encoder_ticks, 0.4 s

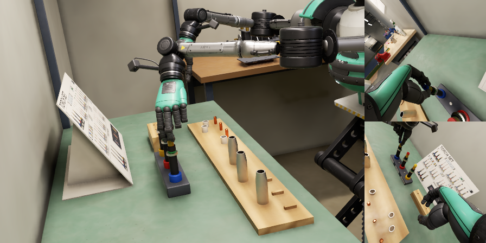R joints 87 72 -66 103 91 -68 -1, 531 -288 182, 0 0 -100, 85 52 0, 29, tips 15 25 124, 23 69 126, 6 69 125, -10 40 66, -21 39 59. L joints 102 0 -96 41 62 -104 108, 649 90 139, 0 1 -100, -33 -94 -1, 6, tips 16 -36 124, 24 -56 126, 6 -58 125, -10 -40 64, -21 -39 57. Torso joints 250. Base. Camera 774 1106 519, -15 -93 -32, -97 20 -12
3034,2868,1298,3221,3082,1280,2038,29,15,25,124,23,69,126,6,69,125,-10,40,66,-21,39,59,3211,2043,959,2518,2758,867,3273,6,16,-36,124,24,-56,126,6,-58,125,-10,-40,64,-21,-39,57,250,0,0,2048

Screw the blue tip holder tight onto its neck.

3034,2869,1298,3221,3083,1279,2037,29,15,25,124,23,69,126,6,69,125,-10,40,66,-21,39,59,3222,2263,974,2862,2727,1055,3025,0,16,-52,117,22,-47,122,6,-49,121,-10,-40,59,-21,-40,54,249,0,0,2048
